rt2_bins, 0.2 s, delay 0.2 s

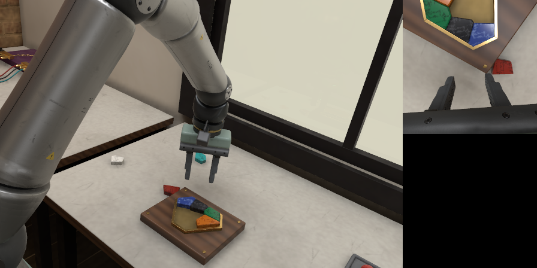R 523 -4 63, 0 0 -100, -58 81 0, 47. Camera -86 -412 544, 73 51 -45, 62 -78 13

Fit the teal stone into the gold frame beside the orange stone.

0 148 143 128 128 128 51 147
